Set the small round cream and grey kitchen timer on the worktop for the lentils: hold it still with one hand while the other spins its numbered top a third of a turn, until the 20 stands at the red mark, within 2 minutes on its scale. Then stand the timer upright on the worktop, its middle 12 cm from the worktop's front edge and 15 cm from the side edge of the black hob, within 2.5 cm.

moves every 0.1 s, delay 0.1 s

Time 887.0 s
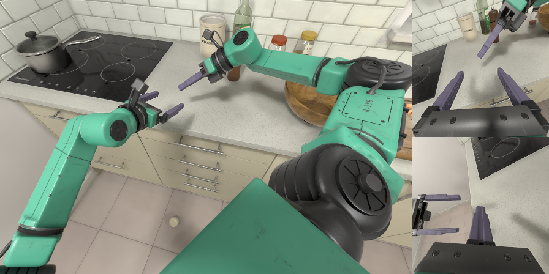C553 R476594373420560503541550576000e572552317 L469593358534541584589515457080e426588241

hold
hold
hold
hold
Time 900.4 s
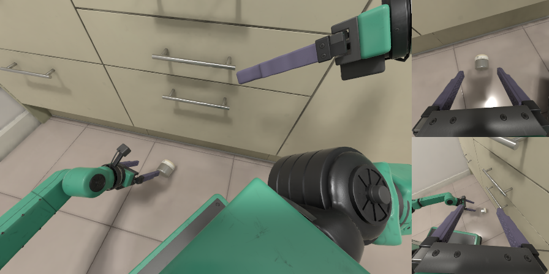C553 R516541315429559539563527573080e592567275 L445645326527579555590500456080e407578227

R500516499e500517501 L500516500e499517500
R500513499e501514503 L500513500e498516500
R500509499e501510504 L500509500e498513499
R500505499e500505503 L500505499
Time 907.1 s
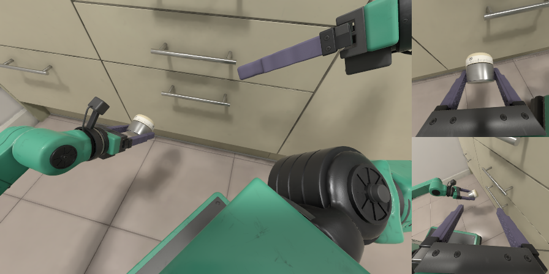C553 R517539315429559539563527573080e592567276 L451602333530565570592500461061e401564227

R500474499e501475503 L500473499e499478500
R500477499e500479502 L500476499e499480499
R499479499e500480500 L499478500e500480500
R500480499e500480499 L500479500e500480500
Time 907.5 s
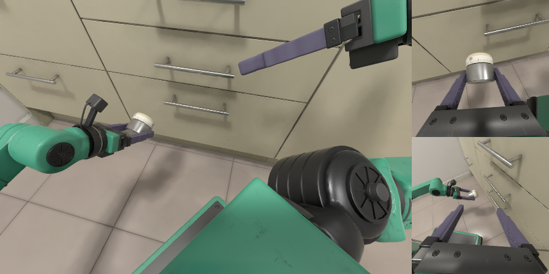C553 R517537315429559539563527573080e592565277 L451600333530565570592500461061e401564227

R500480499e500481500 L500479499e500481500
R500480499e500482500 L500480499e500481499
R500480499e500481499 L500480500e500480500
R500479499e500480500 L500478500e500480500
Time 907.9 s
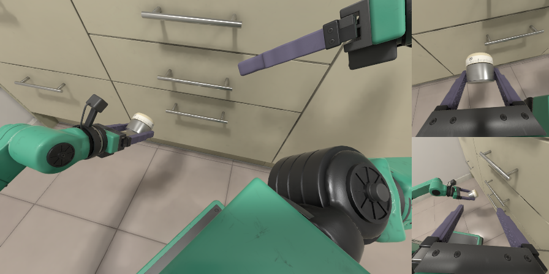C553 R516538315429559539563527573080e592565277 L451600333530564570592500461061e401564226

R500477499e500479501 L500477499e500479500
R500477499e500478500 L500477499e500478499
R500479499e500480498 L500478499e500478500
R500479499e500479499 L500478499e500479500
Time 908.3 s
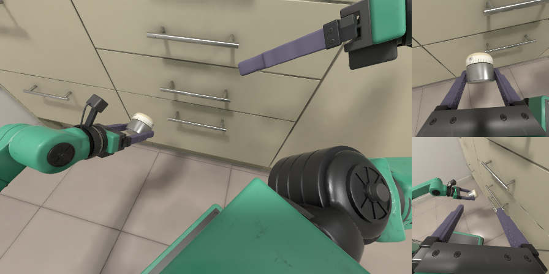C553 R516538315429559539563527573080e592565277 L451600333530564570592500461061e401564227

R500478499e500480500 L500478499e500480500
R500477499e500479501 L500477499e500479500
R500477499e500478500 L500476500e500478500
R500478499e500479499 L500477500e500478500
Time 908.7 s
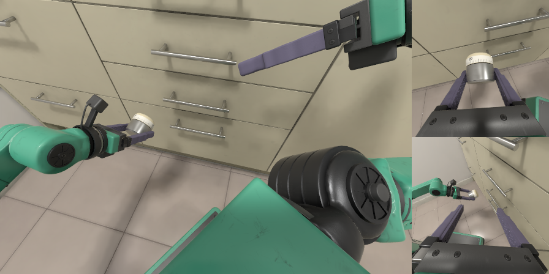C553 R517538315429559539562527573080e592566277 L451600333530565570592500461061e401564226

R500478499e500479499 L500477499e500478500
R500477499e500478500 L500476499e500478499
R500476499e500477501 L500476499e500477500
R500476499e500477501 L500476499e500477500
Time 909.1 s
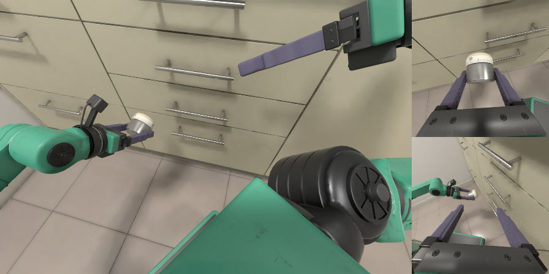C553 R517538315429559539563527573080e592566277 L451600333530564570592500461061e401564227

R500477499e500478500 L500476499e500478500
R500477499e500478499 L500476499e500478500
R500477499e500478499 L500477499e500478500
R500478499e500479499 L500477499e500478500
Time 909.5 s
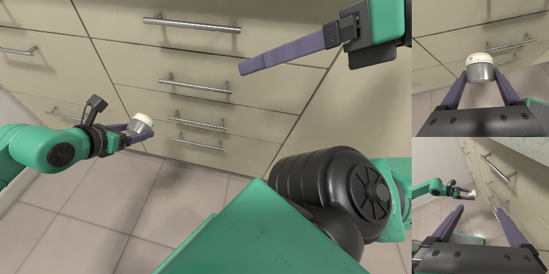C553 R517538315429559539563527573080e592564277 L451600333530565570592500461061e401563226

R500477498e500478500 L500476499e500478500
R500477498e500478500 L500477499e500478500
R500477499e500478500 L500477499e500478500
R500478499e500479500 L500477499e500478500
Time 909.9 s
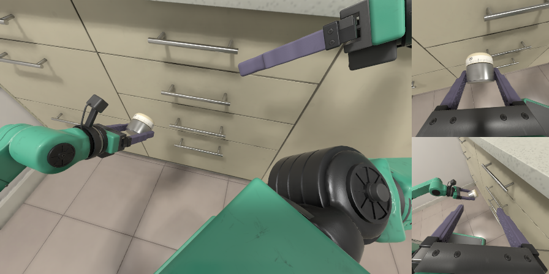C553 R517538315429559539563527573080e592566277 L451600333530565570592500461061e401564226

R500478499e500479500 L500478499e500479500
R500478499e500479500 L500478499e500479500
R500477499e500478500 L500476499e500478500
R500477498e500479500 L500477499e500478500
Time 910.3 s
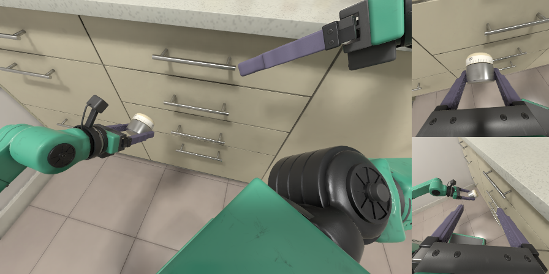C553 R517538315429559539563527573080e592566277 L451600333530564570592500461061e401564226

R500478498e500479499 L500478499e500479500
R500481499e500481498 L500480499e500480500
R499483499e500484498 L500482499e500482500
R500486499e499487498 L500485499e500484500
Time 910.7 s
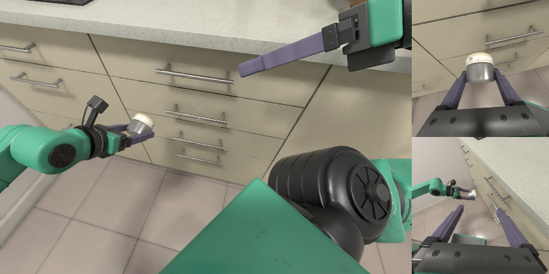C553 R517538315429559539563527573080e592566277 L451601333530564570592500461061e401564226

R500489499e499490498 L500489499e500488500
R500492498e500493499 L500492499e500493500
R500495498 Le500497500
hold
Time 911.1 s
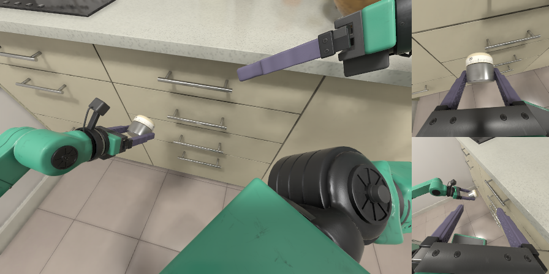C553 R516540315429559539563527573080e592566276 L451602333530565570592500461061e401564226

hold
hold
R500498499 L500496499
R500495499e500496501 L500493499e500496500
R500490499e500492500 L500490498e500491499
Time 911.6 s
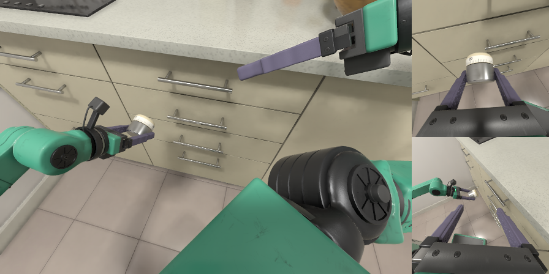C553 R516539315429559539562527573080e592566276 L451602333530564570592500461061e401563226

R500486498e500487500 L500487498e500487499
R500483498e500484499 L500483499e500484500
R500480499e500480500 L500479499e500480500
R500476499e500477501 L500475499e500477500
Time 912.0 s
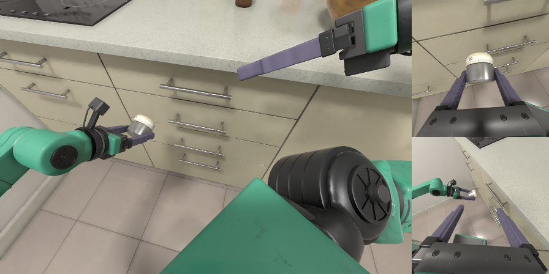C553 R516539315429559539562527573080e592567276 L451602333530564570592500461061e401565226

R500473498e501474502 L500472499e499476500
R500473498e501475503 L500472499e499477500
R500475499e500477503 L500475499e500479500
R500477499e500479500 L500477499e500479500
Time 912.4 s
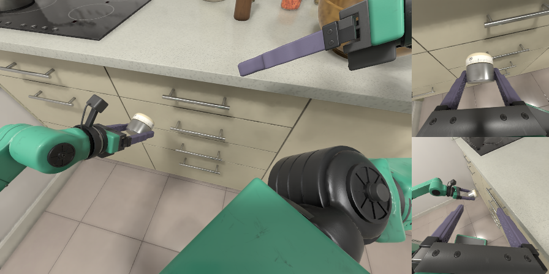C553 R516537315429559539563527573080e592564277 L451600333530565570592500461061e401563226

R500477498e500478500 L500476499e500478500
R500477498e500478500 L500476498e500478500
R500477498e500478500 L500476499e500478500
R500477499e500478500 L500477499e500478500
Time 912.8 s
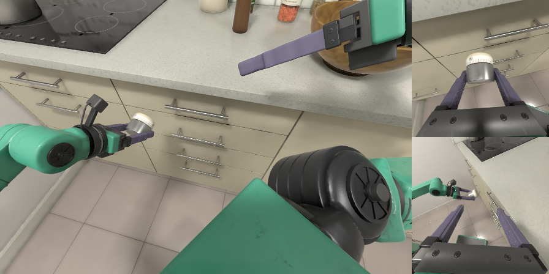C553 R517538315429559539563527573080e592566277 L451600333530565570592500461061e401564226

R500477499e500478500 L500477499e500478500
R500477498e500478500 L500476499e500478499
R500477498e500478500 L500476498e500477500
R500477498e500478500 L500476498e500477500
